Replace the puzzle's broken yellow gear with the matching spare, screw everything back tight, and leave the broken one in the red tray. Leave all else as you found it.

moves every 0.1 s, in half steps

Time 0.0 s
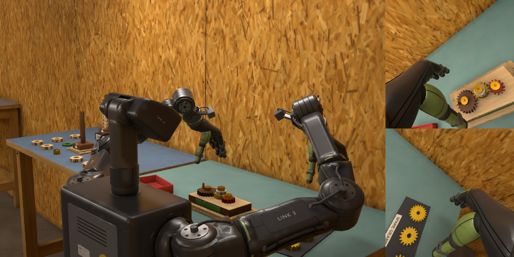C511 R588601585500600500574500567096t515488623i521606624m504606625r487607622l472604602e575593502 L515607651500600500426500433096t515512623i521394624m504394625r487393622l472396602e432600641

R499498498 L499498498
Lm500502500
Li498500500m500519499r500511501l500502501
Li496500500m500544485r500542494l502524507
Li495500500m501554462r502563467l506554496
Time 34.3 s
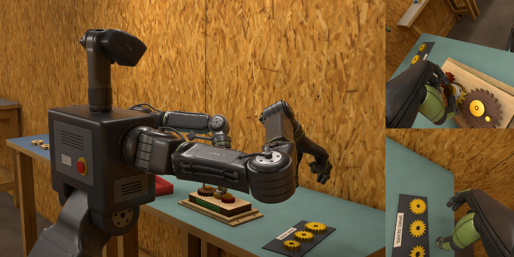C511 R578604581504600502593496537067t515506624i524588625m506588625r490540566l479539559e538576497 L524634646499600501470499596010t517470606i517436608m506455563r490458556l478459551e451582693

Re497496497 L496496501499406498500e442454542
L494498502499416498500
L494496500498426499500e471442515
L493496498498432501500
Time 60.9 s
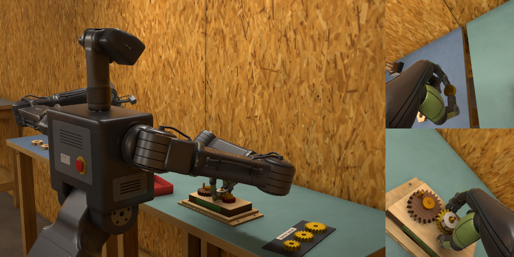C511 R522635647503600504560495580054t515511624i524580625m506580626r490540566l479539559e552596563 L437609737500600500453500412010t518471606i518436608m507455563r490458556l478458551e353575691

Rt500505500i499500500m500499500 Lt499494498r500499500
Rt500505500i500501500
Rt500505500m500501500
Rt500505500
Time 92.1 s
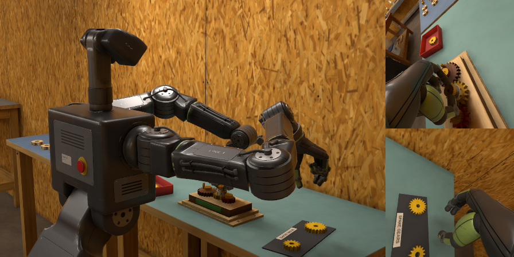C511 R578605580504600502593495537042t516519624i524575625m507575625r490540566l479539560e537574496 L523633645499600500563500422010t518471606i518436608m507455563r490457556l478458551e476561659

L495498504499602498500e474542568
L497498503499610498500e465556577
L497496505499612498500e461534570
L499496504499614498500e451488567
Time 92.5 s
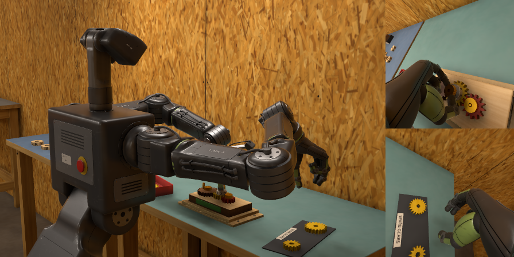C511 R578605581504600502593495537042t516519624i524575625m507575625r490540566l479539560e537574496 L523633646499600499484499401010t518471606i518436608m507455563r490457556l478458551e469570675

L499496502499614498500
L501496502499614498500
L501496502499614498500
L500496500499616498500
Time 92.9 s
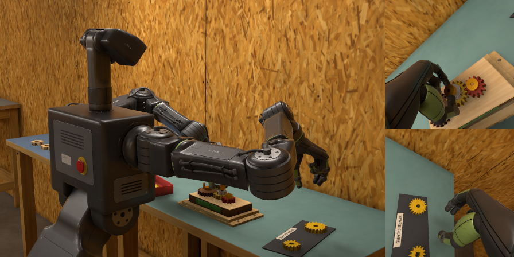C511 R578605581504600502593495537042t516519624i524575625m507575625r490540566l479539560e537574496 L523633647499600500414499449010t518471606i518436608m507455563r490457556l478458551e454566690

L500496500499610498500e431500550
L500496500498596499500
L500496500498580499500
L500496500498574499500
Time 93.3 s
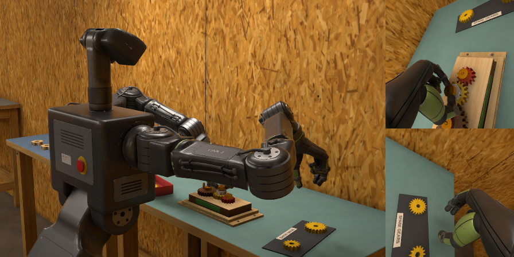C511 R578605580504600502593495537042t516519624i524575625m507575625r490540566l479539560e537574496 L523633646499600500402499517010t518471606i518436608m507455563r490457556l478458551e442567699

L500494500498568499500
L500494500499564496500
L502494499499564496500
Re501500502 L500496500499566498500e511568497
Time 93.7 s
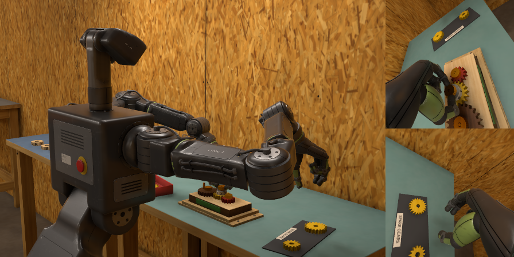C511 R578605580504600502593495537042t516519624i524575625m507575625r490540566l479539560e537574496 L524633646500600500422500562010t518471606i518436608m507455563r490457556l478458551e440570700

L500496500502576499500e523588487
L498498499502584499500
L498498499500592500500
L497498497499606498500
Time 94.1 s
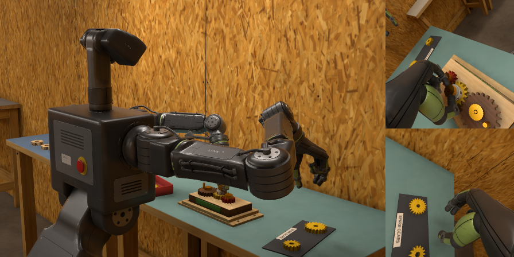C511 R578605580504600502593495537042t516519624i524575625m507575625r490540566l479539560e537574496 L524633646499600500477500597010t518471606i518436608m507455563r490457556l478458551e448584695

L497498497501612498500
L497498497501616498500e591488414
L495500497502616499500e588470405
L495500497502614499500e576462400
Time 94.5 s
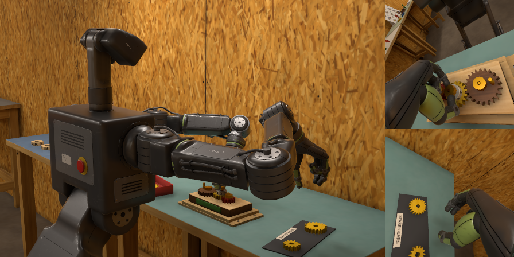C511 R578605581504600502593495537042t516519624i524575625m507575625r490540566l479539560e537574496 L524633645500600499550501586010t518471606i518436608m507455563r490457556l478458551e466583678

L495498497502600499500
L496498499504576499500
L494498502504548499500
L494498502504520499500
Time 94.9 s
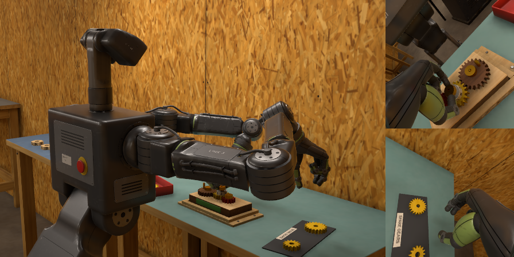C511 R578605580504600502593495537042t516519624i524575625m507575625r490540566l479539560e537574496 L523633645499600499590501543010t518471606i518436608m507455563r490457556l478458551e475580664

R496496501
L496498501502500499500
hold
Lt500495498
Lt500497499i501504498
Lt500501500i500499500
Lt500502500i500498500
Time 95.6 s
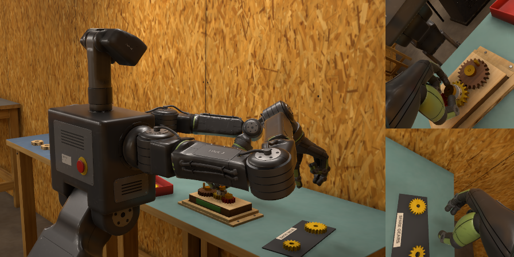C511 R578605580504600502593495537042t516519624i524575625m507575625r490540566l479539560e537574496 L523633645500600500591501542011t518472607i518435608m507455563r490457556l478458551e475579664

Lt499505501i499496500
Lt499505501i499496500
Lt500502500m500501502r500501501l500501501
Lt500500499m500501506r500503503
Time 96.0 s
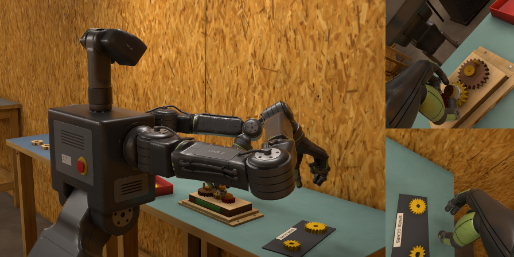C511 R578605580504600502593495537042t516519624i524575625m507575625r490540566l479539560e537574496 L523633645500600500591500542017t517476607i517431608m507456564r490458557l478459551e475579664

Li500499499m500502507r500502506l501502505
L496496501500484500500i500500499m500501507l501501504
L497496503500462500500m500500505r500500503
L497498505500434500500m500499504r500500502l501501503e471502548
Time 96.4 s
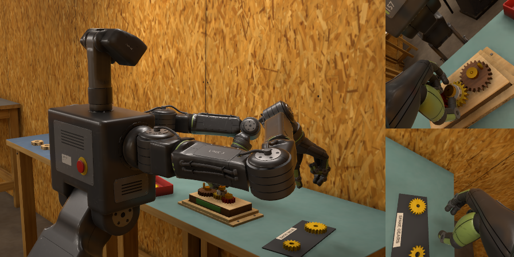C511 R578605580504600502593495537042t516519624i524575625m507575625r490540566l479539560e537574496 L524633645500600500580500560017t517476606i517431608m507457572r490460562l479460556e474580667

L499500502500404500500r500500502
L497498503500388500500r500500502l500501502
L497496503498386501500r500500502l500500502e421506592
L497494503498384501500r500500502
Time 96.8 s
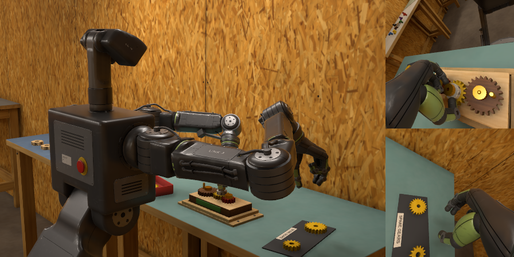C511 R578605581504600502593495538042t516519624i524575625m507575625r490540566l479539560e537574496 L524633646499600501510499599017t517476606i517431608m507456574r490460565l479461559e460581686

L496496501498386499500
L496496499499394498500e427478555
Re499490498 L496496499499410498500e446452537
L498496499498418499500
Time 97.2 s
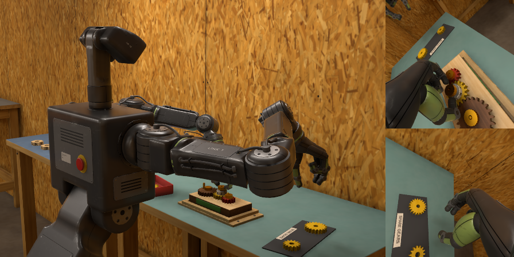C511 R578605580504600502593495537042t516519624i524575625m507575625r490540566l479539560e537573496 L524633646500600501439499579017t517476606i517431608m507456574r490460566l479461559e444575698

L496500499498428501500e474444512
L496496499498436501500
L496496499498438501500
L496496499500438500500e503478495
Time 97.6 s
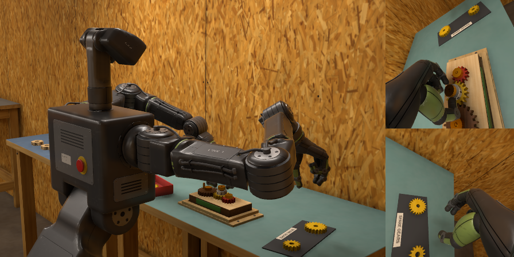C511 R578605580504600502593495537042t516519624i524575625m507575625r490540566l479539560e537574496 L523633646499600500409499540017t517476606i517431608m507456574r490460566l479461559e441563699

L496500499501434502500e506528500
L496500501500426500500e513566500
L497498503500418500500
L498496501500404500500
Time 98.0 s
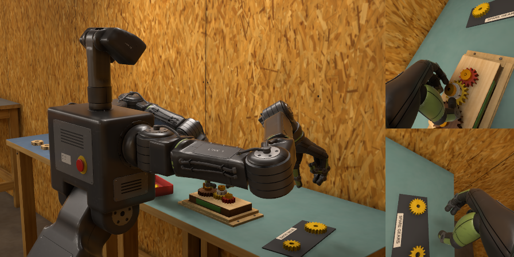C511 R578605581504600502593495537042t516519624i524575625m507575625r490540566l479539560e537574496 L523633646499600499402499483017t517476606i517431608m507456574r490460566l479461559e443572698

L498498499501392502500
L498498499502386501500
L498498499502386501500e583500427
L497498497501384502500e577488423
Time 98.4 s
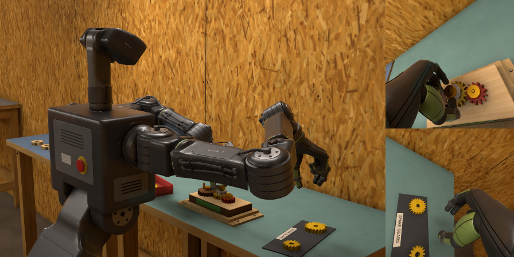C511 R578605580504600502593495537042t516519624i524575625m507575625r490540566l479539560e537574496 L523632646501600499448499414017t517476606i517431608m507456574r490460566l479461559e459574687

L496498499501386504500e568492421
L496498499501384504500
Re500502500 L497500497501384502500e549508427
L497500497501386502500e541480429
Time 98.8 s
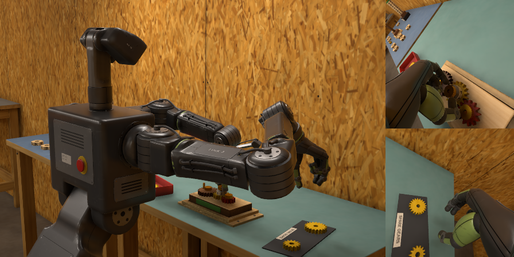C511 R578605581504600502593495537042t516519624i524575625m507575625r490540566l479539560e537574496 L523633645500600499534499406017t517476606i517431608m507456574r490460566l479461559e472574671

L498496499502394501500e533470436
L498496499500426500500e522480456
L498496499500460500500
L498496501500476500500
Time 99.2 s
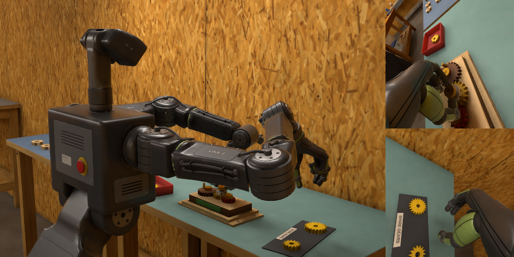C511 R578605580504600502593495537042t516519624i524575625m507575625r490540566l479539560e537574497 L523632645499600500574501433017t517476606i517431608m507456574r490460566l479461559e476570662

L498500499500480500500e507488481
L497500497500482500500e508446464
L498496501499486498500e506438463
L499496502499492498500
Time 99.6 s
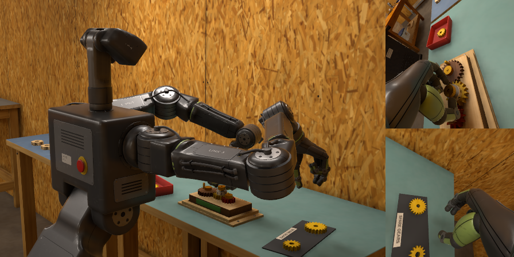C511 R578605580504600502593495537042t516519624i524575625m507575625r490540566l479539560e537574496 L523632645500600500582500443017t517476606i517431608m507456574r490460566l479461559e477562656

hold
hold
hold
hold
Lt500495500i500505500
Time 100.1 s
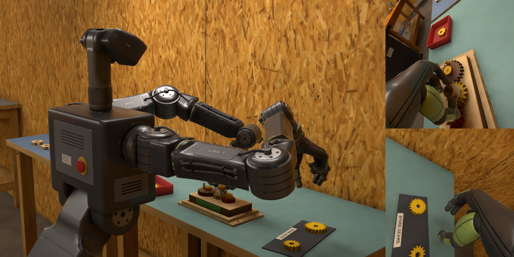C511 R578605581504600502593495537042t516519624i524575625m507575625r490540566l479539560e537574497 L523633645500600500582500443017t517476606i517431608m507456574r490460566l479461559e477561656

L496500499
Li500505500
Li500502500
Lt500501499i500502499e502508499
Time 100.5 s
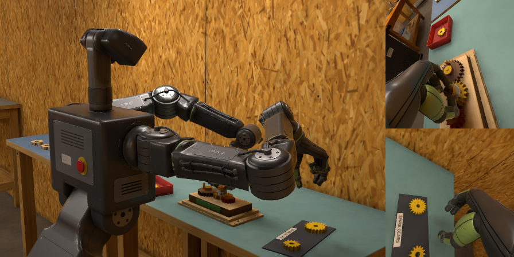C511 R578605580504600502593495537042t516519624i524575625m507575625r490540566l479539560e537574496 L523633645500600500582500443011t517472607i517435608m507456574r490460566l479461559e477561656

L498498501500504500500t501498498i501505498m500500497r500500497l500499498
L496498501500524500500t501494497i502507496l501500497e498514513
L496498499500550500500i501506497m500500497r500500497l501500497e493520527
L496498501500580500500t500493498i501508497m500500497r500500497l501499498e483528547
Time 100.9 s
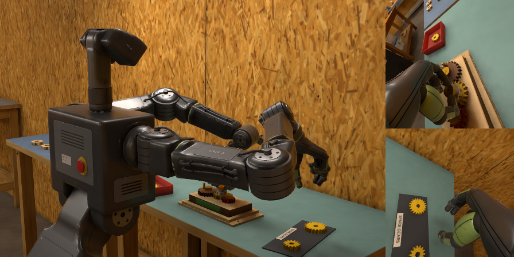C511 R578605580504600502593495537042t516519624i524575625m507575625r490540566l479539560e537574497 L523633645499600500570500428010t518471605i518436607m507456571r490460563l479461557e476564660

L497498503500604500500m500500497r500500497l501500498e473544564
L497498503499612498500m500500497r500500497l500500498e465540571
L497498503499614498500m500500497r500500497l500500498e460524568
L499498502499612498500e456488561
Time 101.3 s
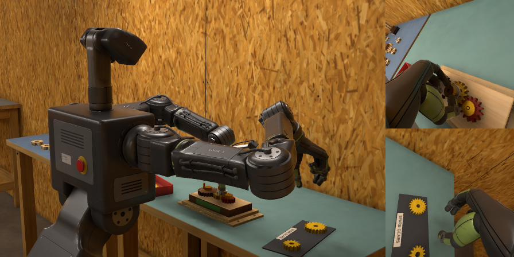C511 R578605580504600502593495537042t516519624i524575625m507575625r490540566l479539560e537574496 L523633646500600499505499400010t518471606i518436608m507456568r490460560l479461554e469571675

L499498502499614498500m500500497r500499498l500499498
L496498501499614498500
L498498501499614498500
L498498501499614498500m500499498r500499499l500499499
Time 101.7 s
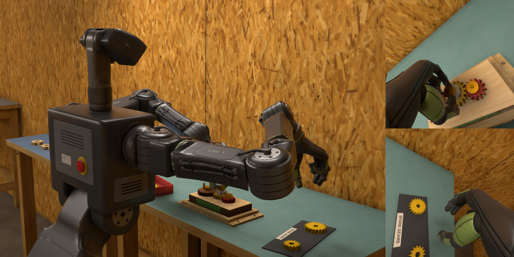C511 R578605581504600502593495537042t516519624i524575625m507575625r490540566l479539560e537574496 L523633646499600500420499440010t518471606i518436608m507456564r490459558l479460552e454568690

L498498501499610498500e429494550
L498498501499596498500
L498498501499582498500i502509496r499499499l500499499
L498498501498574501500
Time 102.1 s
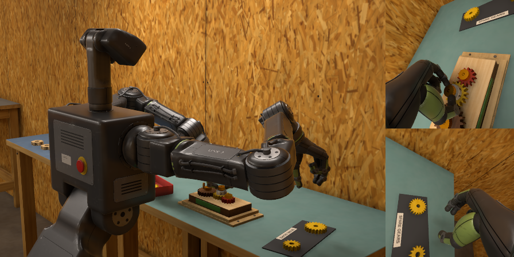C511 R578605580504600502593495537042t516519624i524575625m507575625r490540566l479539560e537574496 L523633646500600501401500511010t518471606i518436608m507455563r490458557l478458551e442567699

L500498500498570499500
L501498502499566498500
L501498502499564498500e504538501
L501498502499568498500e508576498
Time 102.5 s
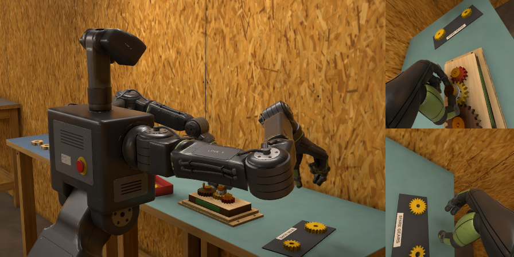C511 R578605580504600502593495537042t516519624i524575625m507575625r490540566l479539560e537574496 L524633646499600500419499558010t518471606i518436608m507455563r490458556l478458551e441571700

L501498502499576498500e519592488
L498498501500582500500
L498500499502594499500
L498500499502608499500
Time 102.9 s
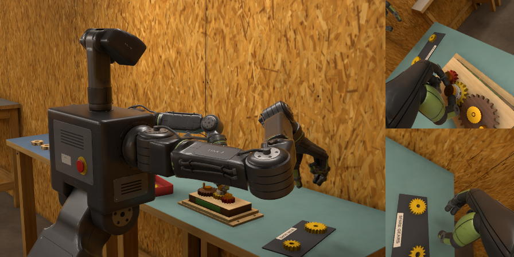C511 R578605581504600502593495537042t516519624i524575625m507575625r490540566l479539560e537574496 L524633646500600500470500595010t518471606i518436608m507455563r490458556l478458551e448585695

L498500499500614500500
L498500499500616500500e589486413
L498500499500616500500e586466403
L498500499502614499500
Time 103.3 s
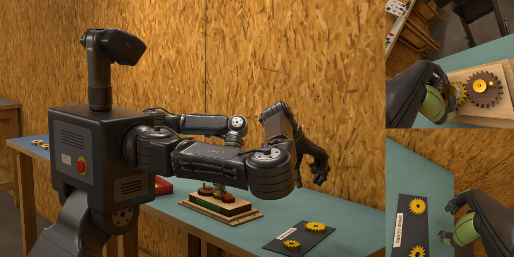C511 R578605580504600502593495537042t516519624i524575625m507575625r490540566l479539560e537574496 L524633645500600499543501590010t518471606i518436608m507455563r490458556l478458551e467582677

L498500499502598499500e555480411
L498500499502574499500
L496500501502544499500
hold
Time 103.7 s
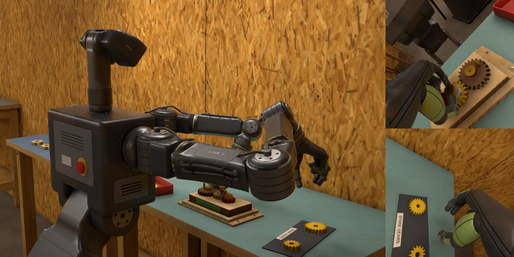C511 R578605580504600502593495537042t516519624i524575625m507575625r490540566l479539560e537575497 L523633645500600498590501543010t519471606i518436608m507455563r490458556l478458551e475580664

hold
Lt499495498i501508496r500499500
Lt499498499i500504498
Lt500501500i500499500r500501500
L498498501t500503500i500498500r500501500
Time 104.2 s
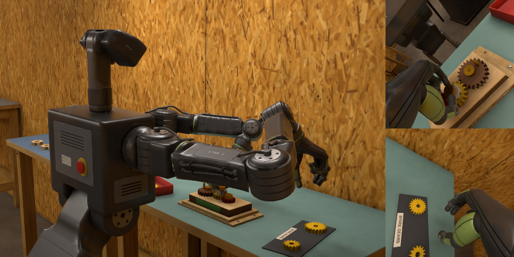C511 R578605580504600502593495537042t516519624i524575625m507575625r490540566l479539560e537575497 L523633645500600499591501542010t518471606i518435608m507455563r490457556l478458551e475580664

Lt500505501i500496500
Lt500504500i500496500
hold
Lm500501505r500502502l500501501
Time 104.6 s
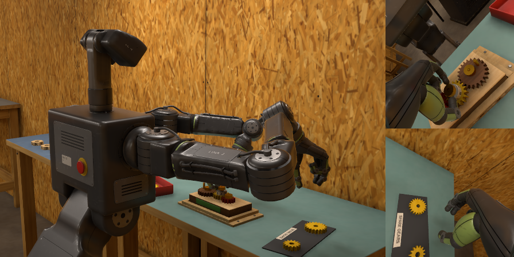C511 R578605580504600502593495537042t516519624i524575625m507575625r490540566l479539560e537575497 L524633645500600500591501542018t518476606i518430608m507455563r490458556l478458551e475580664

Lt499500500i499500500m500502507r500501506l501502505
L496498501500484500500m500502508r500501506l500502504
L496498501500460500500m500500506l501502505e487500525
L496498501500428500500m500499504r500500502l500501504
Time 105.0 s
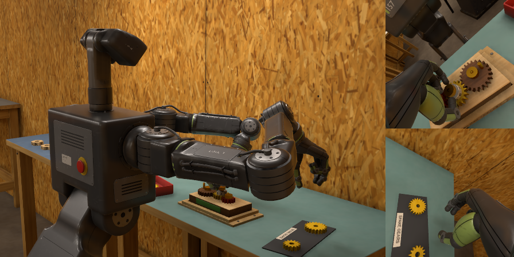C511 R578605580504600502593495537042t516519624i524575625m507575625r490540566l479539560e537574497 L524633645500600500579500561017t517476606i517430608m507457572r490460562l478461556e474580667

L497498503500402500500r500500502l501500504e451512579
L497498503500390500500m500500502r500500502l500500502
L497496503500386500500r500500502e417504594
L496496501498386501500r500500502l500500501
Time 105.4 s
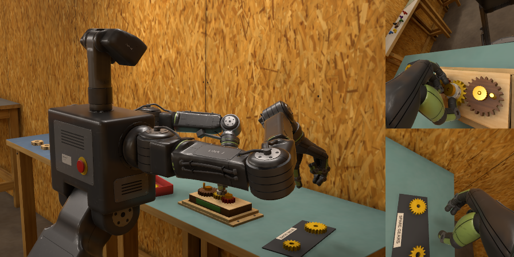C511 R578605581504600502593495537042t516519624i524575625m507575625r490540566l479539560e537574496 L524633646499600501508499600017t517476606i517430608m507457574r490460565l478461559e460581686

L496496501498384501500
L498494501498396499500e425470556
Re500494500 L496496499498410499500
L496496499499420498500
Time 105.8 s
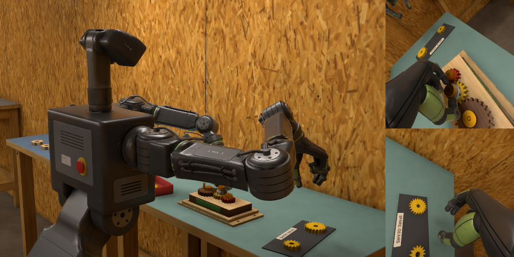C511 R578605580504600502593495537042t516519624i524575625m507575625r490540566l479539560e537574496 L524633646499600500444499583017t517476606i517430608m507457575r490460566l478461560e444575698

L498496501499428498500
L496500499498436501500
L496496499498440501500
L495498497499440502500e505480494
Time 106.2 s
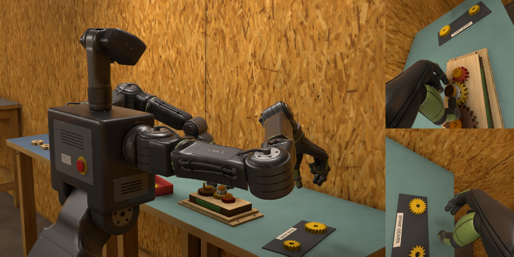C511 R578605580504600502593495537042t516519624i524575625m507575625r490540566l479539560e537574496 L523633646499600500408500540017t517476606i517430608m507457575r490460566l478461560e441563699

L496500499501432502500e508530500
L496500501500424500500e513564500
L497498503500416500500
L496498501501404502500
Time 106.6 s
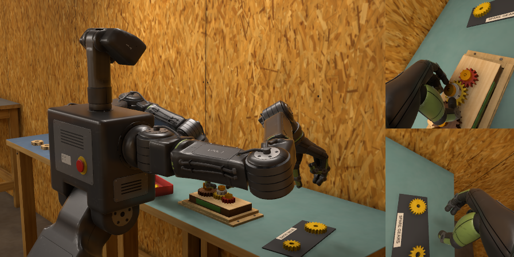C511 R578605581504600502593495537042t516519624i524575625m507575625r490540566l479539560e537574496 L523633646499600499402499481017t517476606i517430608m507457575r490460566l478461560e444571698

L498498499502392501500
L499498498502386501500
L498498499502384501500e584502425
L496498499501384502500e575496423
